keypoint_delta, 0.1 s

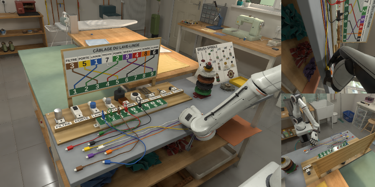R 344 722 898, 56 66 51, -61 -9 79, 2, tips 22 50 154, 26 82 157, 9 64 89, -15 61 80, -31 59 72. Base. Camera 727, 3 51 86, 100 -6 0

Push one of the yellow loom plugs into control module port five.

R486526491526453519532454512t503507498i501492496m500500500r500500500l501500500 B500500500
